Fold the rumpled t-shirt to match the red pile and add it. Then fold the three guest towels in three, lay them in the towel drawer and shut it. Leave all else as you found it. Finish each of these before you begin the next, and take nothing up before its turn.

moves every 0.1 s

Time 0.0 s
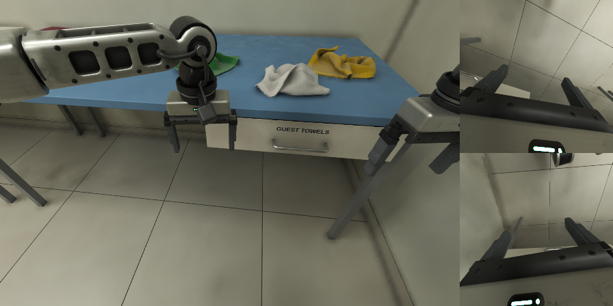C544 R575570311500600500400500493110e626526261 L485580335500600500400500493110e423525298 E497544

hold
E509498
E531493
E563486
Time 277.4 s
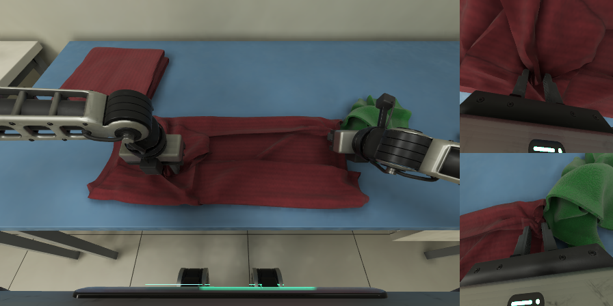C557 R571611338499572570600500501022e625550257 L463612311500599514600500501030e395542285 E500556

R500500500500500500490
hold
R500500500500500500510
hold
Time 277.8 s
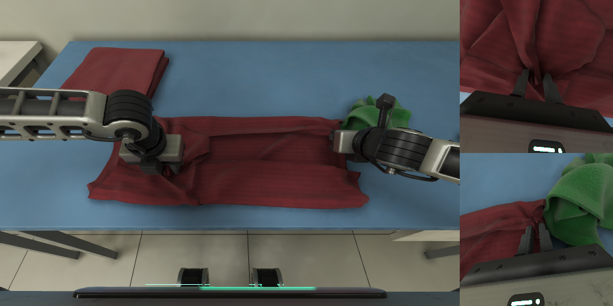C557 R571611338499572570600500501023e625550257 L463612311500599514600500501030e395542285 E500556

hold
hold
R498492494 L500492499
R496484488 L499485498
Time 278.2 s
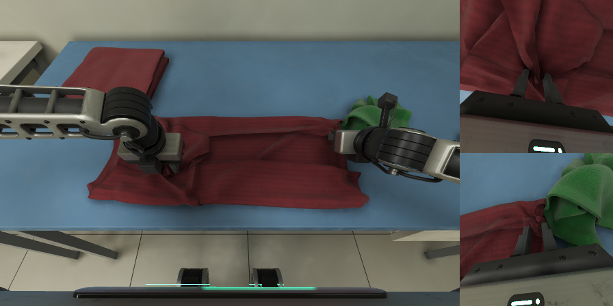C557 R570608336499572570600500501022e625549256 L463609310500599514600500501030e395541285 E500556

R496482486 L499483497
R497483487 L500483497
R496483488 L500483497
R497483488499499500503 L498483498500501500503
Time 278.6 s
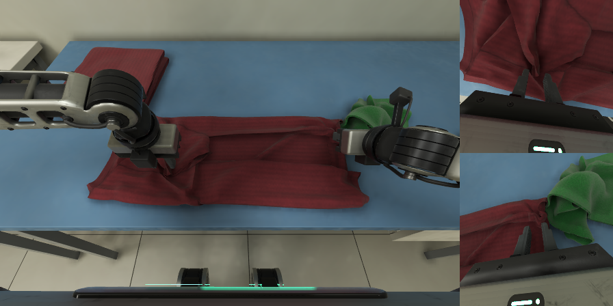C557 R568601330499572569600500501023e627545253 L463602309500599514600500501032e393538284 E500556

R500483490496494498500 L490483498499506501500
R504483493493488497503 L484483497498512501500
R505484494491486497500 L481483497497514501500
R506484494491486496504 L480483498497514501503
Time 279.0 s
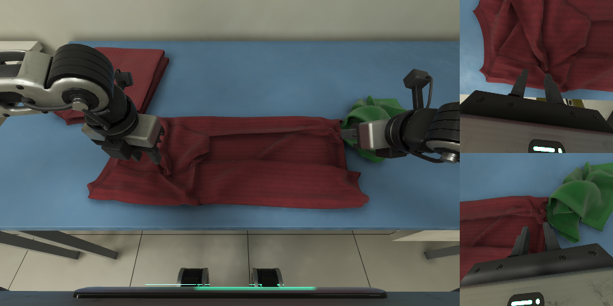C557 R570593327492579560598496519033e630537249 L455594308501599511599501484037e388533279 E500556

R506483494491486496500 L480483498497514501500
R506483494491486497503 L480483498498515501503e486488482
R506484494491486497500 L480483498498515501500e488488483
R506484494491485496504 L480483497497514501500
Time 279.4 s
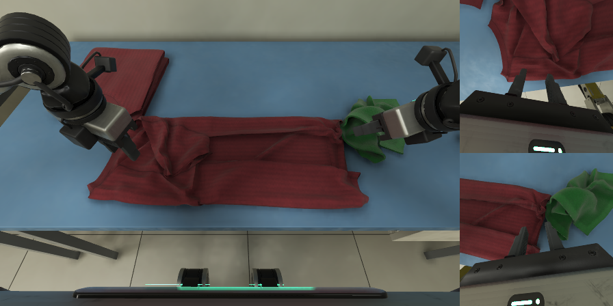C557 R573586324485587547591495540040e631532246 L447587307502600507592501462039e382529271 E500556

R506484494491485496500 L480483498497514501500
R506483493491486496503 L480483498498514501504
R507483493491486496500 L480483497498514502500
R507483493491486497504 L480483498497515502500
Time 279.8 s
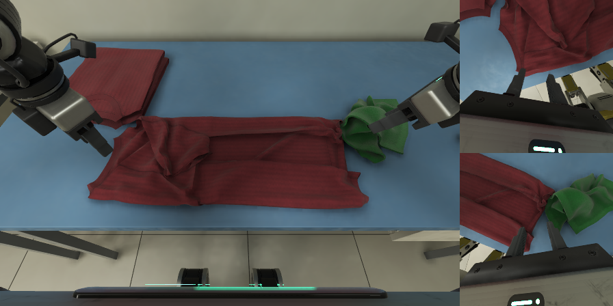C557 R576578321482593531580496560047e631531247 L438579305501600503582501442043e378526263 E500556

R507483494491486497500 L480483498497515501500
R507484494491486496500 L480483498498514501500
R507486494493485495500 L478485499499515501500
R508489495495485494500 L476488500499515500503
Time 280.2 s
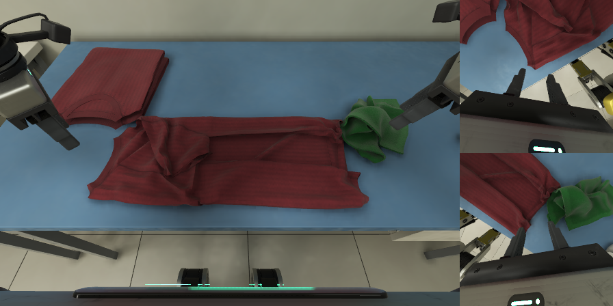C557 R579572319482597517566499575046e630532251 L429572304500600501568500427043e375525257 E500556

R509490495497485494500 L475490500499515500500
R509490495497484494500 L475489500500516501500
R509489496497484493500 L476489500500516501500
R508489496497485493500 L476489500500516500500
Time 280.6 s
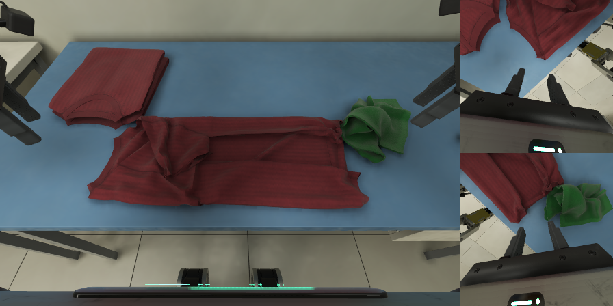C557 R583567316490599508543497590046e629532255 L417567304500600500546500411046e373525249 E500556

R509490496496485494500 L475489500500516500500
R509490496496485494500 L475489500500516500500
R509490496497485494500 L476489501500515500500
R509490496497486494500 L478490500500514500500
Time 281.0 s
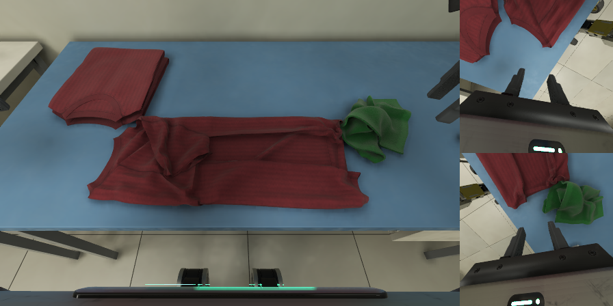C557 R588562315498600501521499598046e628532258 L406562304501600500524500403046e372525243 E500556

R505494497498491496500 L486494500500509501500
hold
hold
L500500500500500500500
R500500500 L500500500
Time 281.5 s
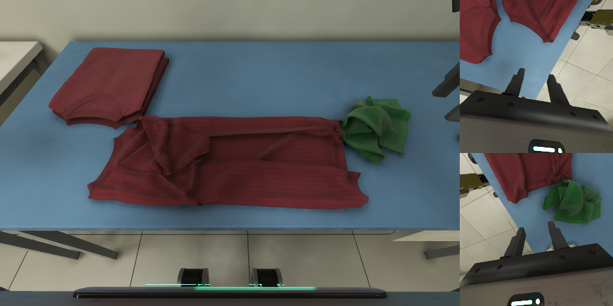C557 R588561314500600500516500599046e627532259 L404561304500600500519500402046e372525242 E500556

hold
B499500504
B499500510
B500500517
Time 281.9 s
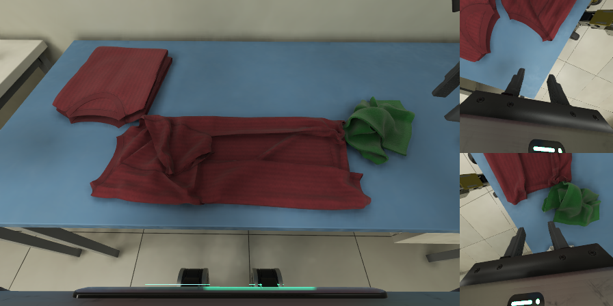C557 R588561314500600500516500599046e628532259 L404561304500600500519500402046e372525243 E500556

B500500524
R500500501 L500500500 B500500530
B500500537
L499500499 B500500543
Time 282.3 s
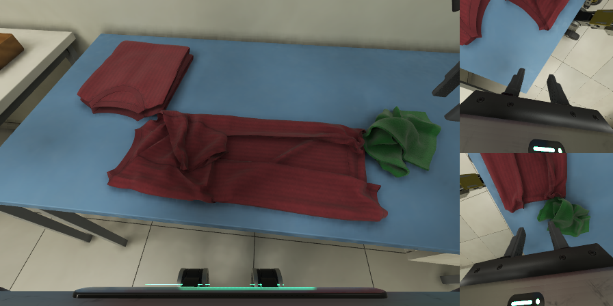C557 R588561314500600500516500599046e628532257 L404561304500600500519500402046e372525244 E500556

R499500501 B500500549
B500500554
R500500500500499500500 B500500559
B500500564
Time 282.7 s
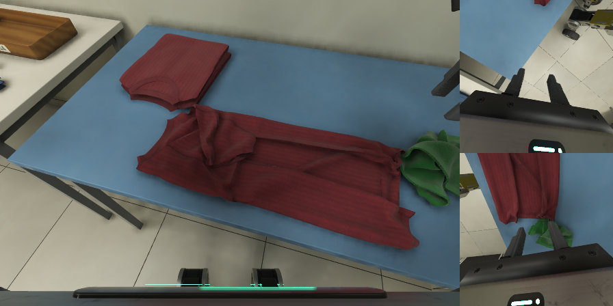C557 R588561315500600500515500599046e628532257 L404561304500600500519500402046e373525245 E500556

R499500500 B500500569
R499500500 B500500572
B500500575
B500500577
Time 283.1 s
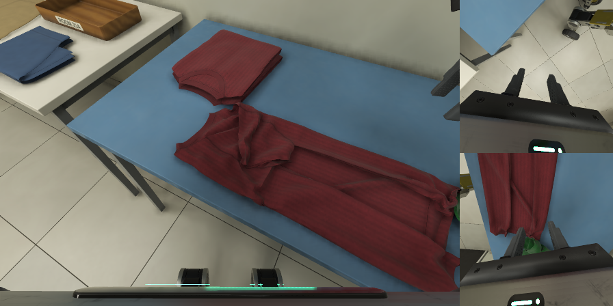C557 R588561315500600500515500599046e627532260 L404561304500600500519500402046e372525242 E500556

B500500579
B500500581
B500500582
L499500499 B500500582
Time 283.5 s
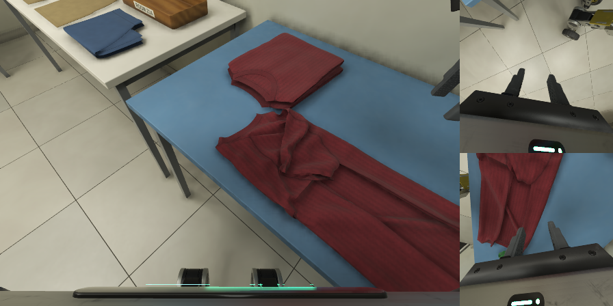C557 R588561315500600500515500599046e628532256 L403561304500600500519500402046e373525246 E500556

B500500582
L500500500 B500500581
B500500579
B500500577
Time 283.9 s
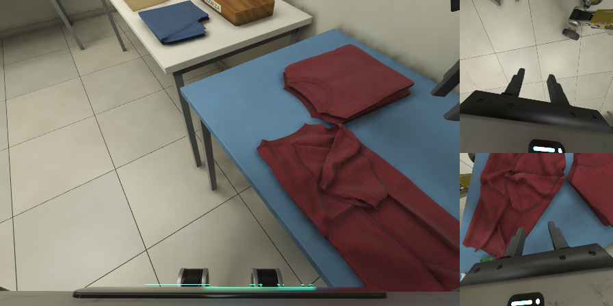C557 R588561315500600500515500599046e627532260 L403561304500600500519500402046e372525241 E500556

B500500574
B500500571
B500500567
B500500563
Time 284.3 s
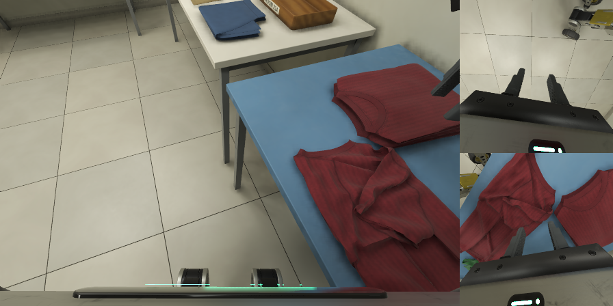C557 R588561315500600500515500599046e628532257 L403561304500600500519500402046e373525245 E500556

B500500558
B500500553
L501500500 B500500547
B500500541
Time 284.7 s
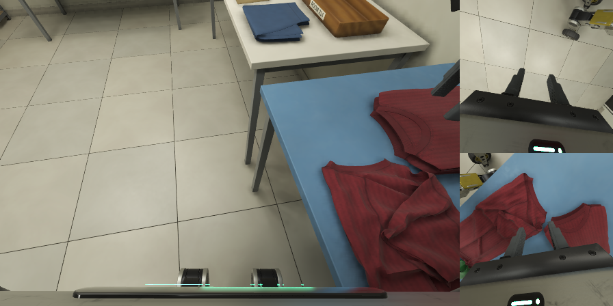C557 R588561315500600500515500599046e628532258 L404561304500600500519500402046e372525244 E500556

B500500535
R501500499 L500500501 B500500529
B500500522
B500500515
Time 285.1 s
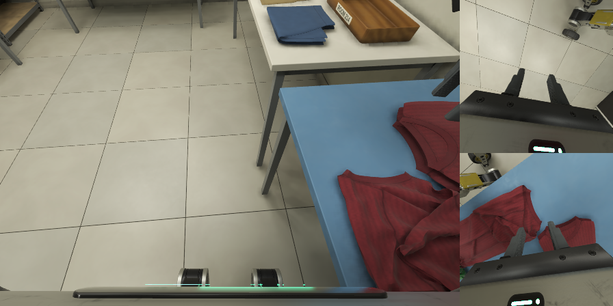C557 R588561314500600500515500599046e628532259 L404561304500600500519500402046e372525243 E500556

R501500500500501500500 L501500500 B500500508
B498500503
B491500500
B479500500
